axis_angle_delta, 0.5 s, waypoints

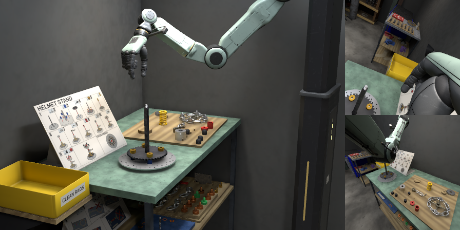R 539 438 355, -13 7 -99, 9 99 6, 32, tips 20 21 149, 19 91 150, 8 52 89, -13 48 80. Camera -607 2163 763, 48 -84 -27, -87 -49 0

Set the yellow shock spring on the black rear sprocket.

position: 4.9 -16.3 -9.0; rotation: 0.02 0.31 -0.95 14.5; gripper: 3.3; thumb: 0.0 -0.1 0.0; index: 0.0 0.1 0.0; middle: 0.0 0.0 0.0; ring: 0.0 0.0 0.0
